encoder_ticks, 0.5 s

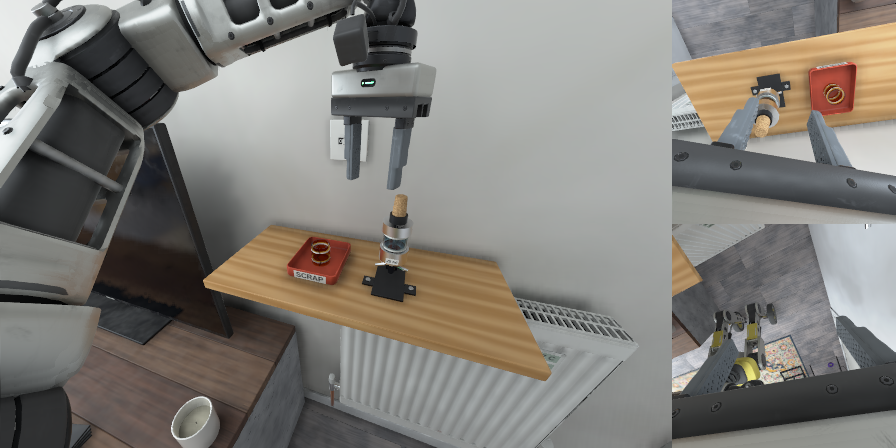R joints -4 146 18 67 142 -115 1, 341 -390 1299, 0 0 -100, 0 -100 0, 110. L joints 132 31 -98 85 -56 107 -136, 414 143 1185, 1 0 -100, 21 98 0, 56. Torso joints 369. Base. Head 28 28. Camera 120 43 1270, 78 42 -47, 47 -88 0
2001,3710,2257,2806,3669,737,2061,110,3549,2403,937,3011,1416,3268,503,56,369,0,0,2048,2369,2366

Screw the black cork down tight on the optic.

2001,3710,2257,2806,3669,737,2061,110,3604,2467,913,3096,1460,3264,696,56,368,0,0,2048,2367,2366
